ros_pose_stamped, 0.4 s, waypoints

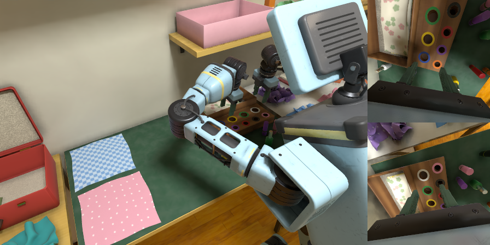R 535 -85 146, 15 1 -99, -99 2 -15, 53. L 537 99 147, 15 0 -99, -99 2 -15, 55. Base. Camera -145 621 762, 71 -32 -63, -46 -88 -7
right_pose: {position: {x: 0.5347, y: -0.0850, z: 0.1462}, orientation: {x: -0.700, y: 0.711, z: -0.049, w: 0.054}}
right_gripper: {position: 0.0527}
left_pose: {position: {x: 0.5370, y: 0.0986, z: 0.1468}, orientation: {x: -0.699, y: 0.711, z: -0.052, w: 0.051}}
left_gripper: {position: 0.0552}
base: {forward: 0.0000, left: 0.0000, turn_left: 0.000}

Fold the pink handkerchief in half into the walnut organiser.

right_pose: {position: {x: 0.5352, y: -0.0849, z: 0.1457}, orientation: {x: -0.700, y: 0.710, z: -0.050, w: 0.055}}
left_pose: {position: {x: 0.5373, y: 0.0989, z: 0.1467}, orientation: {x: -0.700, y: 0.711, z: -0.053, w: 0.052}}
left_gripper: {position: 0.0522}
base: {forward: -0.0009, left: 0.0041, turn_left: 0.000}
